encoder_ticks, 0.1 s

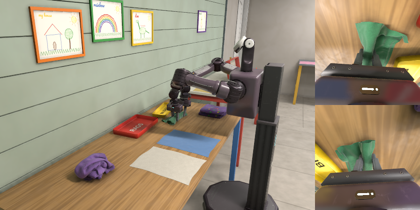R joints 105 25 -118 91 -60 17 67, 521 -80 800, 0 15 -99, -100 0 0, 25. L joints 106 18 -119 88 -58 19 72, 521 36 800, 0 -16 -99, 100 -1 0, 24. Torso joints 611. Base. Camera -280 1641 1486, 49 -82 -31, -86 -51 0
3245,2334,710,3079,1362,2239,2810,25,3254,2251,696,3044,1392,2264,2862,24,611,0,0,2048

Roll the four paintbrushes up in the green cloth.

3252,2337,714,3082,1355,2244,2810,24,3261,2251,700,3044,1386,2270,2861,23,611,0,0,2048
